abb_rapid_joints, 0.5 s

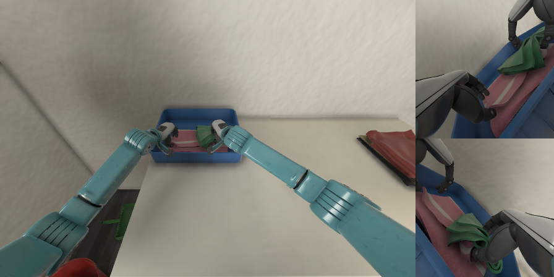R joints 61 14 -59 77 8 -50 48, 685 -36 63, 39 10 -91, 89 23 40, 39, tips 15 19 124, 21 75 125, 4 73 125. L joints 46 19 -32 85 17 -50 20, 679 151 54, 37 -9 -93, -90 22 -38, 32, tips 14 -23 124, 21 -70 125, 4 -70 125. Torso joints 258. Base. Head 0 42. Camera 171 0 519, 74 0 -67, 0 -100 0
T_ROB_R: MoveAbsJ [61.1,14.2,-58.9,77.0,7.9,-49.9,48.3], vmax, fine, tool0;
T_ROB_R: g_MoveTo 39.5;
T_ROB_R: Set_thumb [15.0,19.4,124.2];
T_ROB_R: Set_index [21.2,74.6,125.2];
T_ROB_R: Set_middle [4.4,73.1,125.1];
T_ROB_L: MoveAbsJ [45.8,19.5,-32.2,85.0,16.6,-49.8,20.0], vmax, fine, tool0;
T_ROB_L: g_MoveTo 31.9;
T_ROB_L: Set_thumb [14.5,-23.5,124.3];
T_ROB_L: Set_index [21.0,-70.3,125.5];
T_ROB_L: Set_middle [3.6,-70.4,125.4];
Set_torso [258.2];
Set_base [0.0,0.0,0.0];
Set_head [0.0,42.1];

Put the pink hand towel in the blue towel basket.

T_ROB_R: MoveAbsJ [60.0,17.0,-58.1,85.5,8.2,-55.5,48.6], vmax, fine, tool0;
T_ROB_R: g_MoveTo 40.8;
T_ROB_R: Set_thumb [15.0,18.8,124.1];
T_ROB_R: Set_index [20.9,75.2,125.2];
T_ROB_R: Set_middle [4.4,74.2,125.1];
T_ROB_L: MoveAbsJ [44.4,21.6,-31.1,92.5,17.0,-55.0,21.1], vmax, fine, tool0;
T_ROB_L: g_MoveTo 33.4;
T_ROB_L: Set_thumb [14.6,-23.3,124.3];
T_ROB_L: Set_index [21.1,-71.4,125.5];
T_ROB_L: Set_middle [3.6,-71.5,125.4];
